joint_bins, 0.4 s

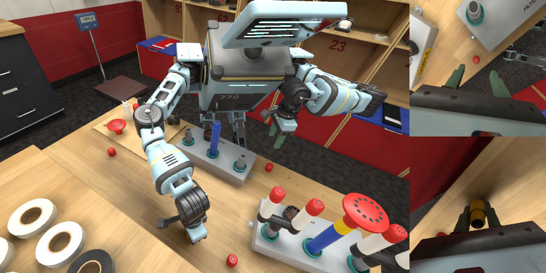R joints 116 32 -91 60 -93 81 -82, 658 -285 22, 0 0 -100, -94 -35 -1, 32. L joints 129 24 -80 116 100 -99 -4, 411 59 197, 0 0 -100, -99 11 0, 57. Torso joints 304. Base. Camera 890 -320 705, -70 15 -70, 14 99 7

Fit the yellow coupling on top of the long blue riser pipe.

138 143 130 165 129 140 155 60 128 128 128 128 128 128 128 132 128 128 128 128
